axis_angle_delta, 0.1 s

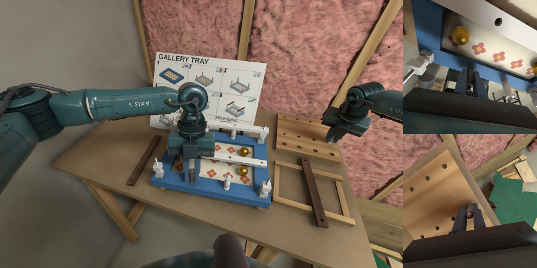R 644 -400 48, 26 -15 -95, -51 -86 0, 15. L 385 71 88, -34 -2 -94, 6 -100 0, 15. Base. Head 7 41. Camera 113 11 482, 75 10 -66, 13 -99 0

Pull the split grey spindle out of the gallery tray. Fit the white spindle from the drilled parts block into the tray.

right position: 0.0 0.0 1.3; gripper: 0.8
left position: 0.0 0.0 0.8; gripper: 0.8
base: 0.0 0.0 0.0
head: 0.1 0.0
